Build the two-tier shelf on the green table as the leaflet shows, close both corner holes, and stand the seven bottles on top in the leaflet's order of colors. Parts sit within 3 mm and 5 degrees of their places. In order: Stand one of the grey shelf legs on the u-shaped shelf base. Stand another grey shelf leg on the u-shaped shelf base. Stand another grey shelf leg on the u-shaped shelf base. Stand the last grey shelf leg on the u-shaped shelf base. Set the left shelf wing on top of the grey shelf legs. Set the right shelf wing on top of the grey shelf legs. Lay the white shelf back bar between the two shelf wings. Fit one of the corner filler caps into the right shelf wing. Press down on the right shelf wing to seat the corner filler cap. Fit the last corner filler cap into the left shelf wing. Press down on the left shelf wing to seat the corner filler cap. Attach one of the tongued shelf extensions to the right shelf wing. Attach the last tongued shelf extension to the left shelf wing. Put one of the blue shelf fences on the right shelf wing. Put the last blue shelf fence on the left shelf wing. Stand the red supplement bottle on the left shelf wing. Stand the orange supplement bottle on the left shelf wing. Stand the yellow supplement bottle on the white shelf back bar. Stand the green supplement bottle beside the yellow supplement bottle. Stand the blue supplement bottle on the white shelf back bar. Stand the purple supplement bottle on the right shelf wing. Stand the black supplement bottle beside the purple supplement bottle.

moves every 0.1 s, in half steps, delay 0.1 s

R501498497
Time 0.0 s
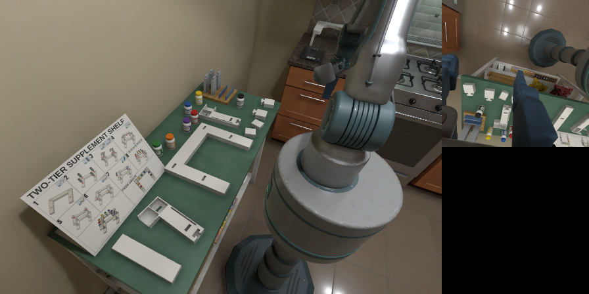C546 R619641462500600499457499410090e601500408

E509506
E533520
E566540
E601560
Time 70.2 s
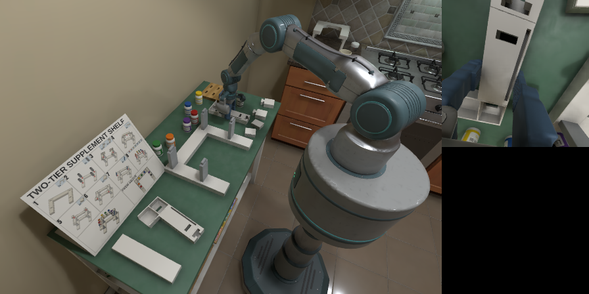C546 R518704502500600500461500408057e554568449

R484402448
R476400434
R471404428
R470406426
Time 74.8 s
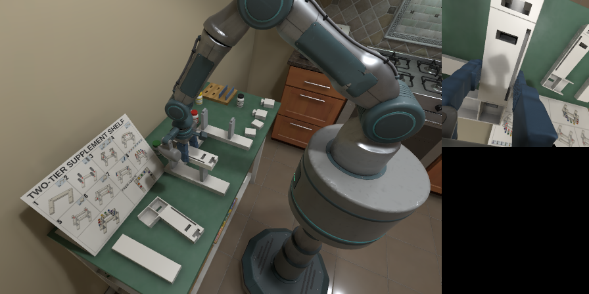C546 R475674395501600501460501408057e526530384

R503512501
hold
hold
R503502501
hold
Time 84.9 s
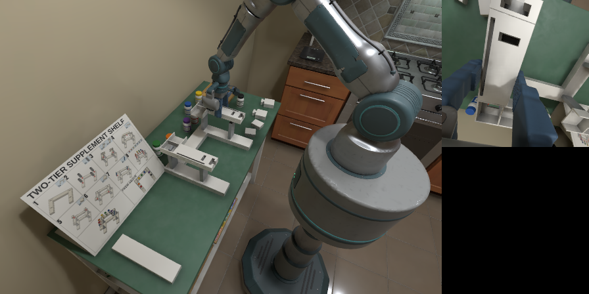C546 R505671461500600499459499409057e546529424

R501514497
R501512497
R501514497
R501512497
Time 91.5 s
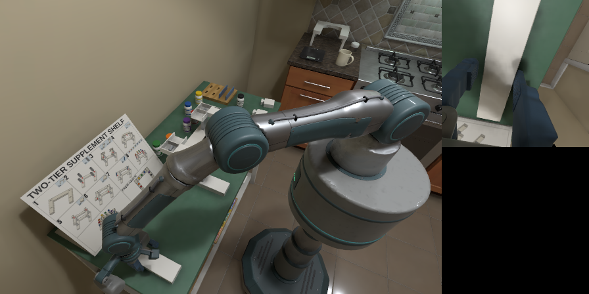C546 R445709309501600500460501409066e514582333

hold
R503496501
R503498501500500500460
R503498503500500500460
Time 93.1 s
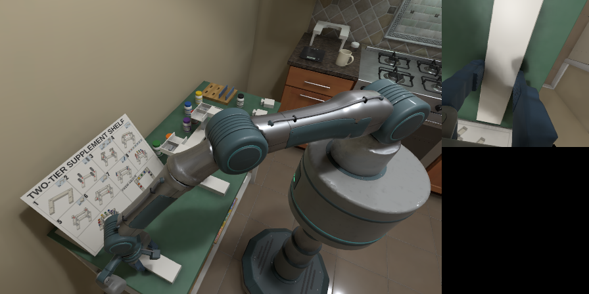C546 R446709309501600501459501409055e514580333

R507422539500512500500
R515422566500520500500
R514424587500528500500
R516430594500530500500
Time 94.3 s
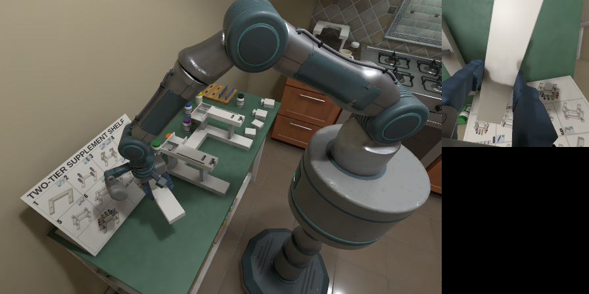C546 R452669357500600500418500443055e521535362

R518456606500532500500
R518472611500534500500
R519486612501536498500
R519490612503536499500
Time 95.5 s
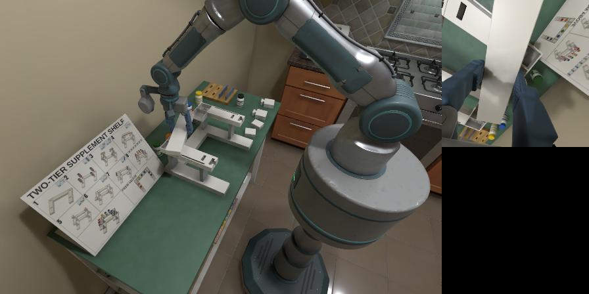C546 R462659425500600499401501517055e529532400

R518502603502534500500
R515512589500528500500
R512526559501518502500
R507532529503510501500
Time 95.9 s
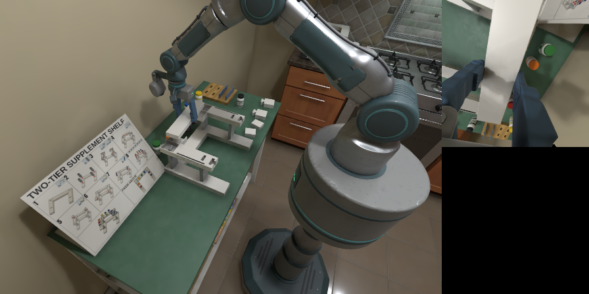C546 R465661446501600499408501538055e531538410

R503522507
hold
R501498497500500500500
hold
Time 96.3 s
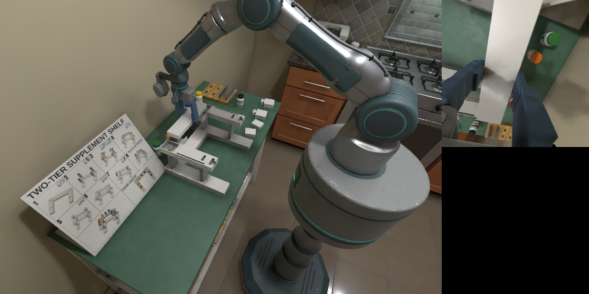C546 R466665448500600500409500541055e530540411

R503498497
R506504493
R507510490
R506514493
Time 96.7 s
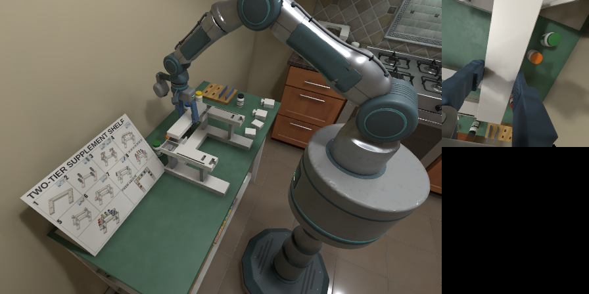C546 R466666447501600500409500541055e530540411

R503512497
R502512499
R502512499
R502516499
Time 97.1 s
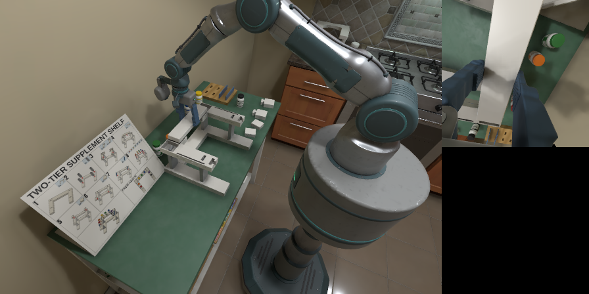C546 R466669447501600500409501541055e529542411

R502520499
R502522499
R502522499
R504512498500500500500
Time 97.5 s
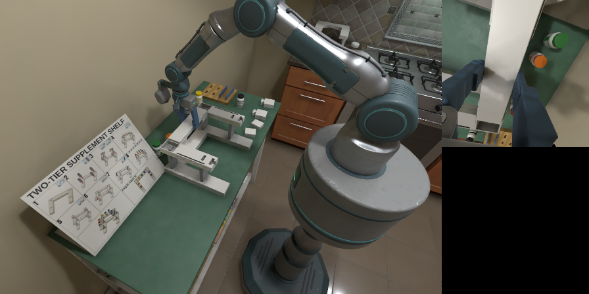C546 R466674447501600500409501541055e528546412

hold
hold
hold
R501500497500500500511
hold
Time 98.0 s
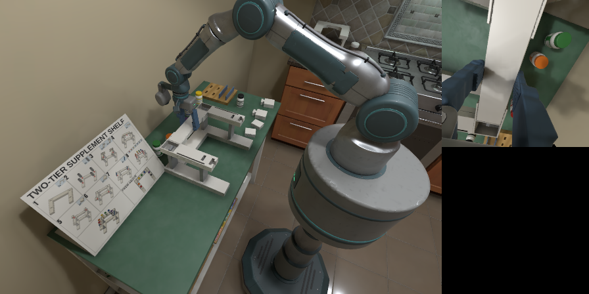C546 R466675447501600500409501541055e528546412

hold
R504500498
hold
R501490502
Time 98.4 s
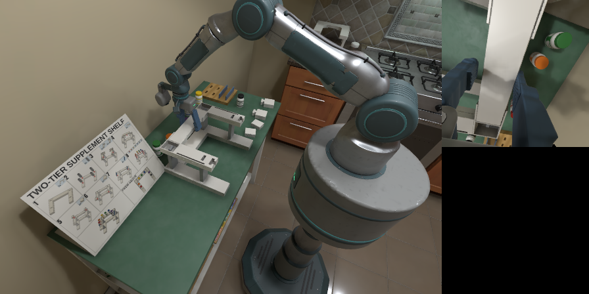C546 R466675447501600500409501541066e528546412

R499478503500500500489
R501458502
R507440497500502500500
R534440489500512500500
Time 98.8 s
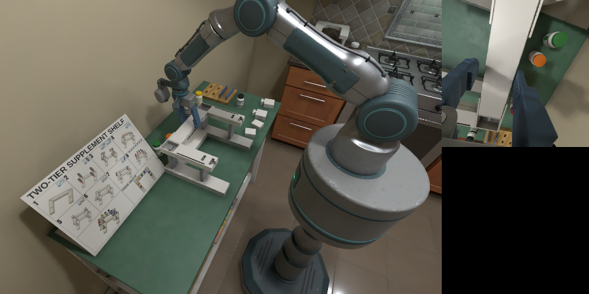C546 R466668447501600500409501541055e529541411

R574456479500524500500
R599476475500532500500
R607488479500536500500
R607496485499538498500
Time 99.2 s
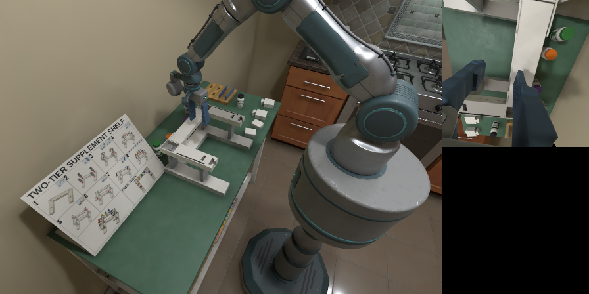C546 R484662443500600500419500559055e538527410

R605498494499538498500
R601498500499536498500
R596498509500538497500
R594498517500538497500
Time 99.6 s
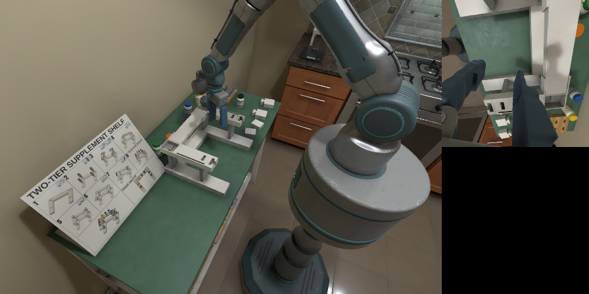C546 R504662443500600500438500579055e547519412

R592498525501536498500
R588498534500536500500
R584498542500538500500
R580498551501538498500
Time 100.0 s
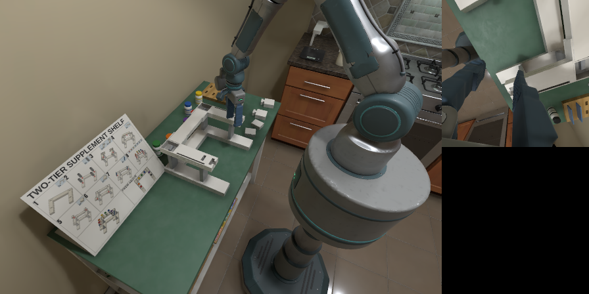C546 R522662450500600500461500592055e556515418

R576496557501536498500
R574500564501536498500
R572508573501538498500
R563528573500534498500
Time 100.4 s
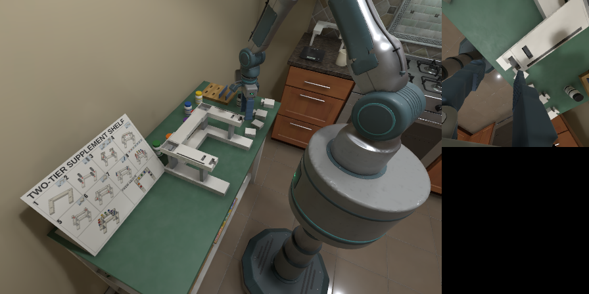C546 R537663463500600499487501599055e565516426

R550554568502530498500
R541576560502524498500
R534586554502520500500
R528582545502516500500
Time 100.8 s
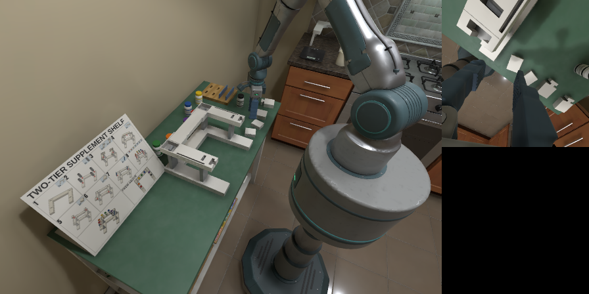C546 R546677477501600499506501600055e568528440

R520572531502512500500
R510562517502506500500
R503556506
R500550500
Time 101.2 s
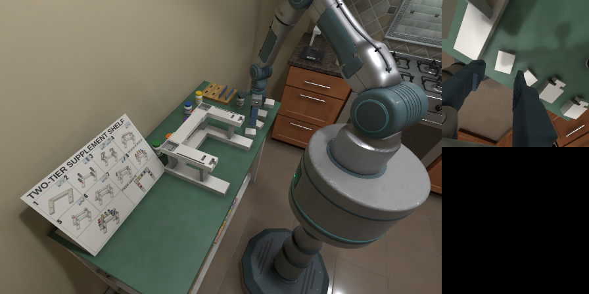C546 R549691482501600499512501599055e567540447

R499548496502500500500
R500534498
hold
R502500498
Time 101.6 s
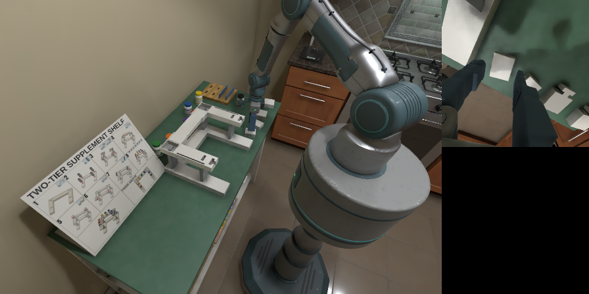C546 R549699482501600499512500599055e566547450

hold
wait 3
R499496494
hold
hold
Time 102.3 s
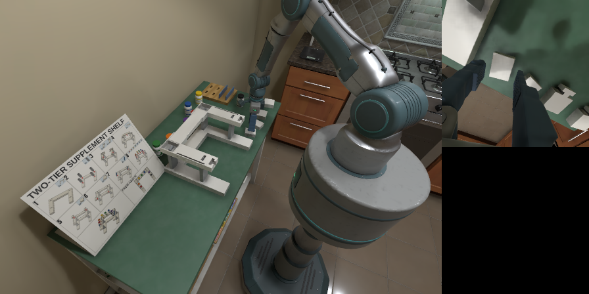C546 R549699482501600500512500599055e566546449

hold
R501514494
R499530490
R499538490
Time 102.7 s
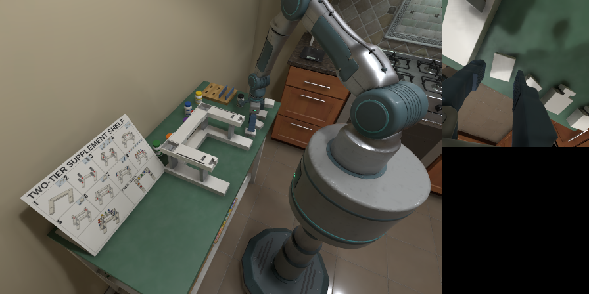C546 R549701481501600500512500599055e565549450

R499534494
R501526494500500502500
R501516492
R501506496
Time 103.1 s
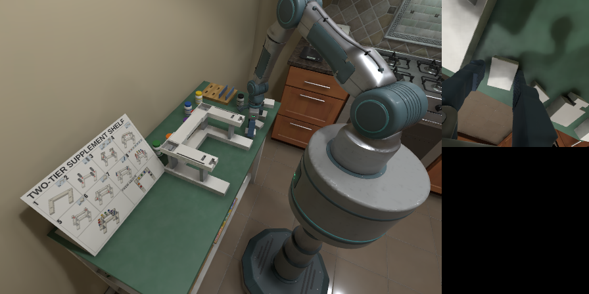C546 R548708480500600499512501599055e564554452

hold
hold
R501496496500500500460
R501496496500500500460
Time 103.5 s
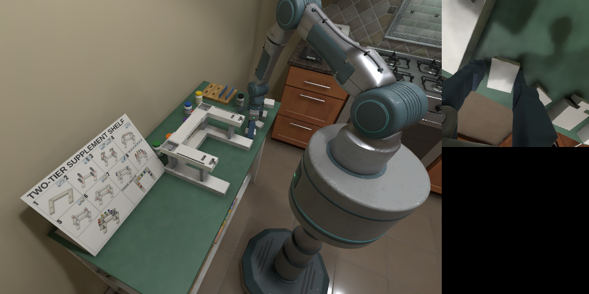C546 R549709480500600499512501599055e564554452

R499498496500500500460
R499498496500500500460
R499498496500500500490
R502498498500500500490
R502498498500500500490
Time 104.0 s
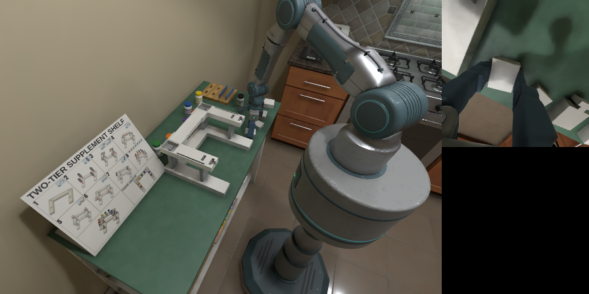C546 R548709480500600499512501599044e564554452

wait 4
R502470498
R500438498
R498404498
R492390499500502500500
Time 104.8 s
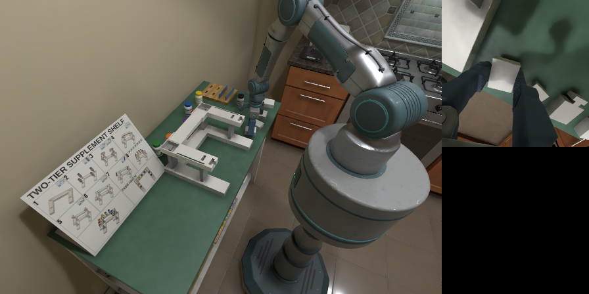C546 R548701480500600499512501599044e565545449

R475386507500504500500
R456392516500508498500
R442396518500508498500
R434400519498510500500
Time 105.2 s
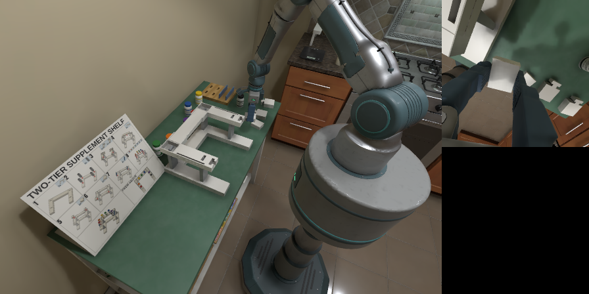C546 R542679482501600500516500599044e566530440

R425412515498510500500
R413428513500512500500
R397454508500516500500
R387474502500518502500
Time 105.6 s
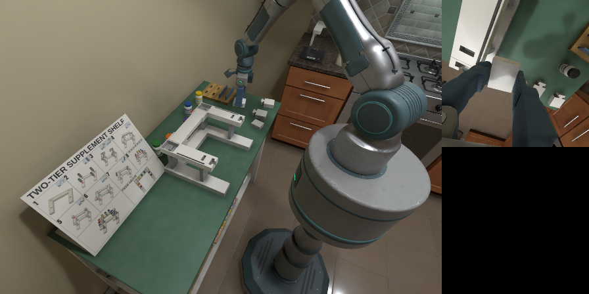C546 R526662486501600500524500597044e560527434

R384488492501516502500
R385488485501516502500
R393496477501516502500
R407506473501514502500
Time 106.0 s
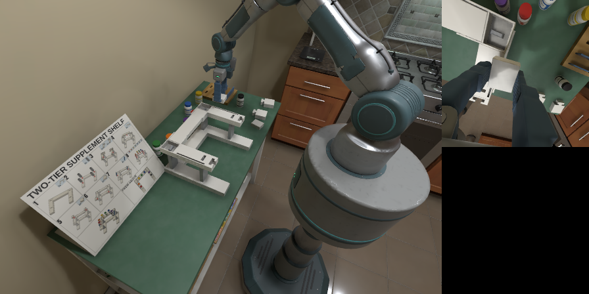C546 R502660485501600499536500593044e549534431

R439524477501508502500
R468532488501504502500
R491524495
hold
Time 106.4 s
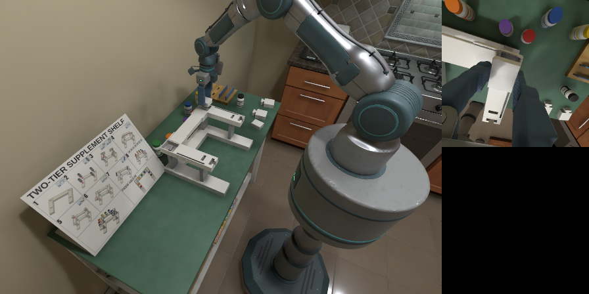C546 R490665481501600499541500591044e544541430

R503498497
hold
hold
R500502500
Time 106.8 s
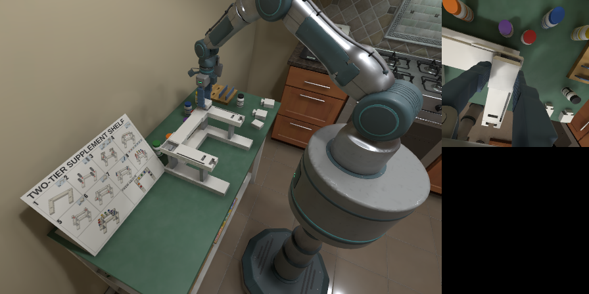C546 R490666481500600500541500591044e544541430

R501508502
R503510501
R502508499502500499500
R501510497
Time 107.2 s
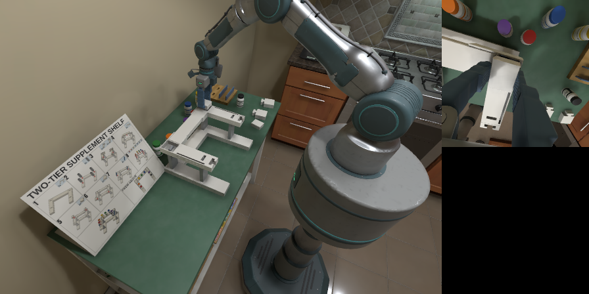C546 R490668482500600500541500591044e543543431

R500512496
R501510497
R504510498
hold
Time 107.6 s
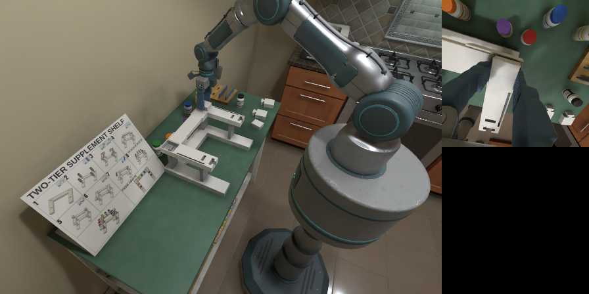C546 R490669482500600499541501591044e543544431

hold
R503494497
R503482497
R501482497
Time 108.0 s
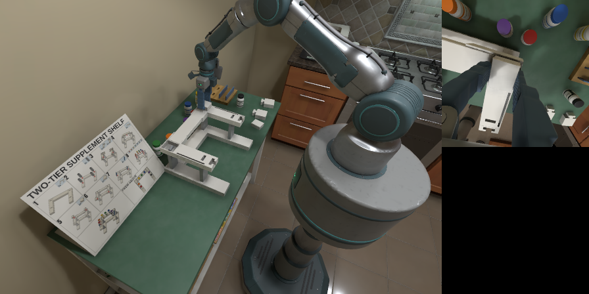C546 R490669482500600500541500591044e543543431

R503488497
hold
hold
R501502497
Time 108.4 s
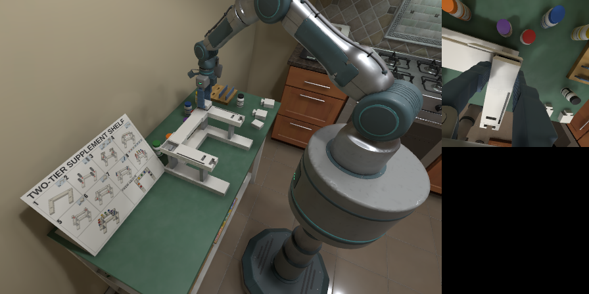C546 R490667482501600500541500591044e543542430

R501508497502500499500
R501514497
R501514497
R503508497
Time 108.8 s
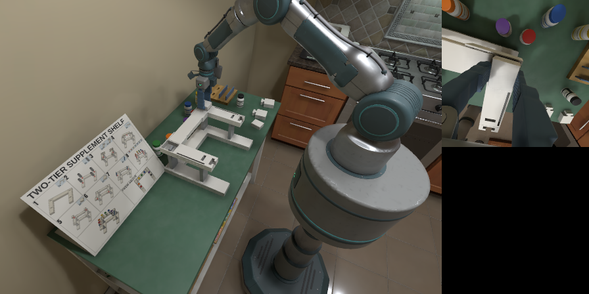C546 R490670482501600501541499591044e542544431

hold
hold
R501498497
R501498497500500500510
R501498497500500500509
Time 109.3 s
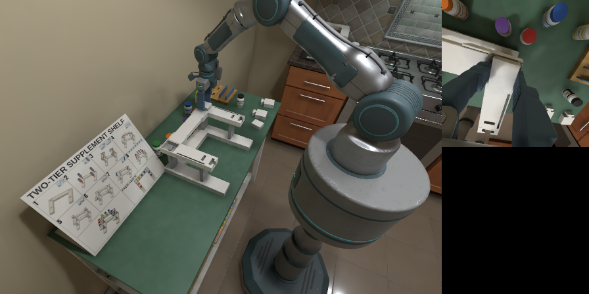C546 R490670482501600501541499591044e542544431

hold
hold
hold
R502498499
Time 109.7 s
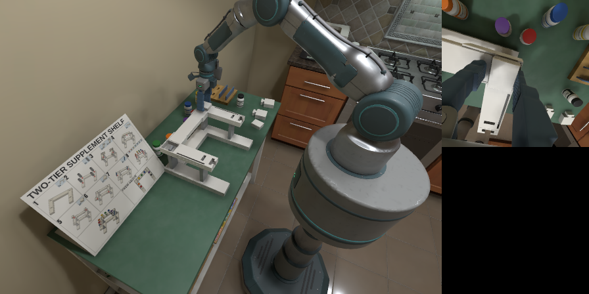C546 R490670482501600501541499591054e542544431

R503498503
hold
hold
hold
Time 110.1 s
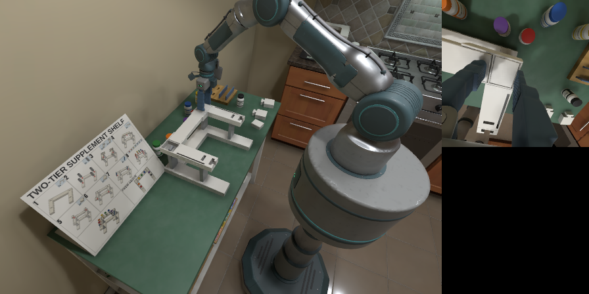C546 R490670483501600501541499591054e543545431

R510472498500502500500
R525450502
R560450510500504500500
R594470513500506500500
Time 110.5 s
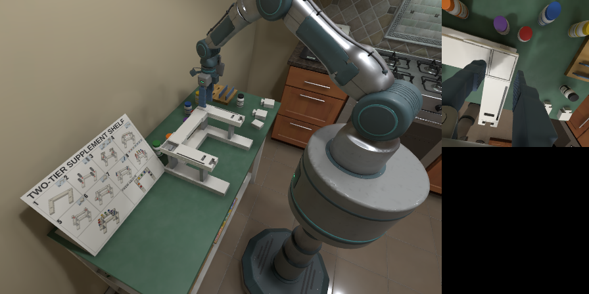C546 R496664484501600501542499591054e547538431

R613486520500510500500
R615494522500510500500
R615502522500510500500
R615510520499508498500
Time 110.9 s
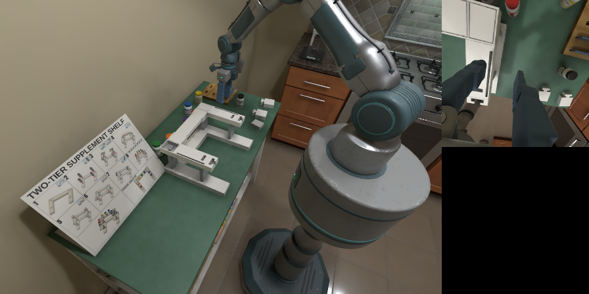C546 R519663489500600500548499588054e559530435

R608530518499508498500
R600552516500508500500
R593568515500508500500
R591572514500508500500
